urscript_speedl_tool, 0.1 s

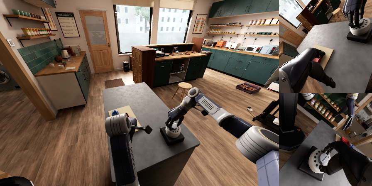R 221 519 415, 1 100 0, -96 1 -30, 43, tips 16 17 124, 25 75 126, 6 75 126, -10 43 56, -22 42 51. L -38 478 330, 0 100 0, -17 0 -98, 96, tips 15 12 123, 21 -106 124, 4 -106 125, -13 -107 122, -28 -104 102. Base. Camera 1489, 0 54 84, 100 0 0

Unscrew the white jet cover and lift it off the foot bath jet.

speedl(in_tool([0.002, 0.000, 0.005, 0.02, 0.05, 1.96]), a=5) # right
rq_move(131) # right
set_thumb([0.000, 0.000, 0.000]) # right
set_index([-0.002, -0.013, 0.000]) # right
set_middle([0.000, 0.000, 0.000]) # right
set_ring([0.000, 0.008, -0.017]) # right
set_little([-0.001, 0.008, 0.021]) # right
speedl(in_tool([0.007, 0.002, -0.002, 0.00, 0.00, 0.00]), a=5) # left
rq_move(0) # left
set_thumb([0.000, 0.000, 0.000]) # left
set_index([0.000, 0.000, 0.000]) # left
set_middle([0.000, 0.000, 0.000]) # left
set_ring([0.000, 0.000, 0.000]) # left
set_little([0.000, 0.000, 0.000]) # left
set_base([0.000, 0.000, 0.00])
